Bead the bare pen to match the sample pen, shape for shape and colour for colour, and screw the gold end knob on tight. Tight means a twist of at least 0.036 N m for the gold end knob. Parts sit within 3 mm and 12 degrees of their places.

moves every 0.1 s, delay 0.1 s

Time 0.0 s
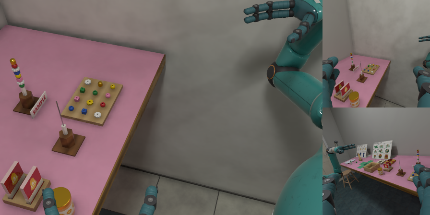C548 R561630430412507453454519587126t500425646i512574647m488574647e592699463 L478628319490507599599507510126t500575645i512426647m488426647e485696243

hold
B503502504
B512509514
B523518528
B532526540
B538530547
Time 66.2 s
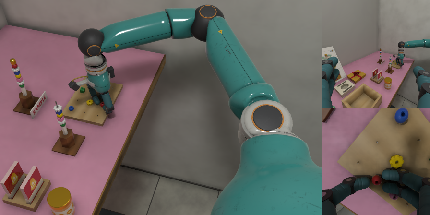C548 R456713446500600500452500587018t500482630i512517630m488517630e529648457 L448628283466507594594507534126t500575645i512426647m488426647e473696211

Rt500504499i500496500m500496500
Rt500505499m500495500
Rt500505500i500495500m500495500
Ri500495500m500495500
Rt500498500i500495500m500495500
Ri500501500m500495500
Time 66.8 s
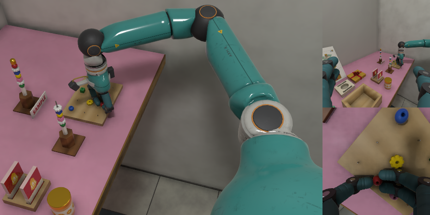C548 R456713446500600500452500588008t500487630i512511631m488511631e529648457 L448628283466507594594507534126t500575645i512426647m488426647e473696211

Ri500501500m500495500
Rt500501500i500499500m500500499
Rt500503499i500497499m500499499
Rm500500499
hold
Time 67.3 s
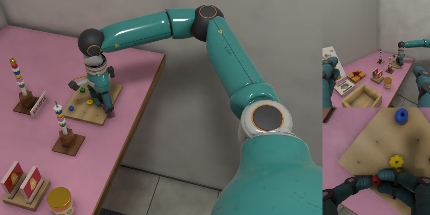C548 R456713446500600500452500588007t500485629i512511631m488508630e529648457 L448628283466507594594507534126t500575645i512426647m488426647e473696211

Rt500502499m500499499
hold
R500496500i500497499
R500492500t500502499m500499500
R500484500
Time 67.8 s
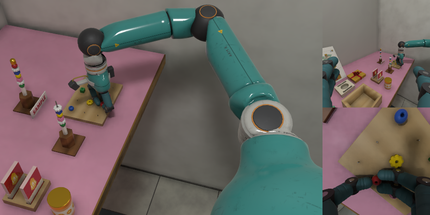C548 R456713446500600500452500588006t500486629i512510630m488508630e529648457 L448628283466507594594507534126t500575645i512426647m488426647e473696211

R500478499t500503499
R495470493501500500500
R490465485
R485462477
R483462473
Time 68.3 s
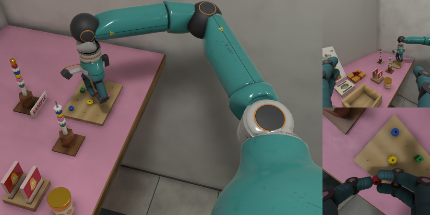C548 R453697442500600500452500588006t500486629i512510631m488508630e527645455 L448628283466507594594507534126t500575645i512426647m488426647e473696211

R482463472e475484483
R481463472
R481463472
R481465471
R481471471
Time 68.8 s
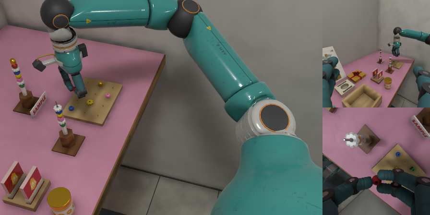C548 R443677426500600500452500588006t500486629i512510631m488508630e514637446 L448628283466507594594507534126t500575645i512426647m488426647e473696211

R482479472
R485488477
R490494484
R495497492
R498499498
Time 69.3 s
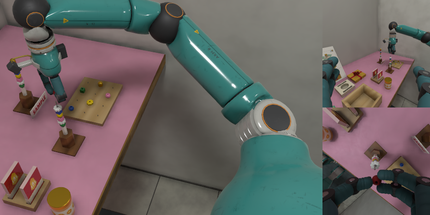C548 R435669415500600500452500588006t500486629i512510631m488508630e503633435 L448628283466507594594507534126t500575645i512426647m488426647e473696211

hold
hold
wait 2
R500502500
R499504499
R499505498
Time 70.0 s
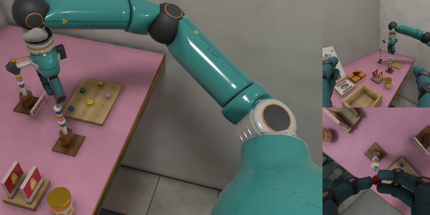C548 R435669414500600500452500588006t500486629i512510631m488508630e503633435 L448628283466507594594507534126t500575645i512426647m488426647e473696211

R499505498
R498505498
R498505498
R499506499
R500506500
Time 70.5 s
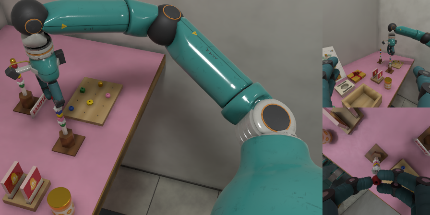C548 R434672413500600500452500588006t500486629i512510631m488508630e502634435 L448628283466507594594507534126t500575645i512426647m488426647e473696211

R500506500
R500505500
R500504500
R500502500
hold
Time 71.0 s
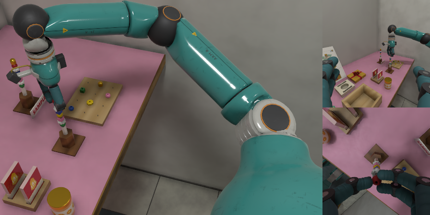C548 R434674413500600500452500588006t500486629i512510631m488508630e502635436 L448628283466507594594507534126t500575645i512426647m488426647e473696211

hold
R500503500
R500506500
R500508500
R500507500t500501500
R500504500i500499500
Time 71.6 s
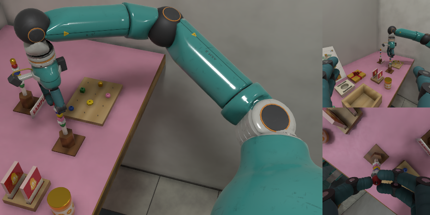C548 R434677413500600500452500588006t500486629i512510631m488508630e502636436 L448628283466507594594507534126t500575645i512426647m488426647e473696211

Rt500499500i500501500m500501500
Rt500498499i500502500m500503500
R500500500t500497499i500504499m500504500
Rt500496500i500505500m500505500
Rt500498500i500505500m500506500
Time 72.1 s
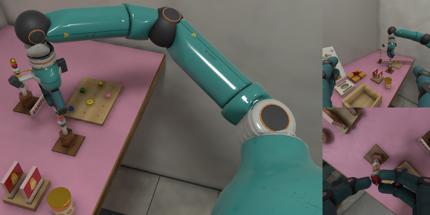C548 R434678413500600500452500588011t500483629i512513630m488511630e502636436 L448628283466507594594507534126t500575645i512426647m488426647e473696211

Ri500503500m500505500
hold
hold
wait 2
R503495502t500499500i500502500m500502500e504495501
R508490506e509492504
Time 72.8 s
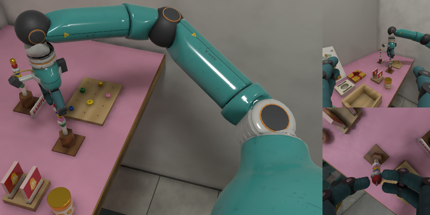C548 R434678413500600500452500588018t500482629i512517630m488516630e502636436 L448628283466507594594507534126t500575645i512426647m488426647e473696211

R517492517i500501500
R523499529500499500500
R521505541500498500500
R515509548500497500500
R512512551500497499500
